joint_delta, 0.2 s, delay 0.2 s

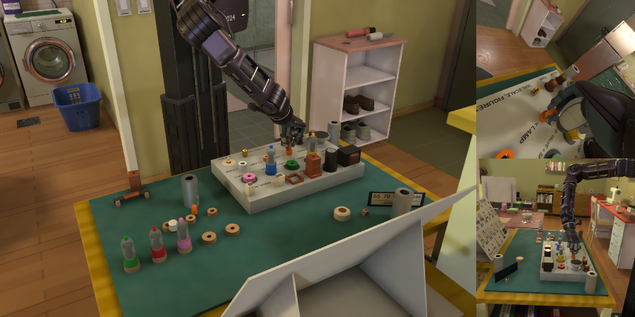R joints 83 41 -134 95 -43 15 101, 413 -118 89, 0 0 -100, 9 100 0, 6, tips 13 30 104, 21 48 105, 5 48 104, -8 36 47, -18 35 43. Torso joints 808. Base. Camera 999 -1020 640, -58 66 -49, 76 64 -4

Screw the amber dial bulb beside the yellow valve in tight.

R525490416656858062500494t502507498i499497500m500499500r500500500l501499500 B500500500
